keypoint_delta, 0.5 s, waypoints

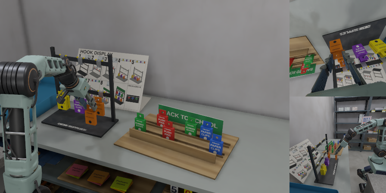R -251 632 1242, 23 83 51, -92 0 40, 34. Base. Camera 780, 0 43 90, 100 1 0

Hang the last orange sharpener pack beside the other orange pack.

R494495514493501504506501498 B500500500
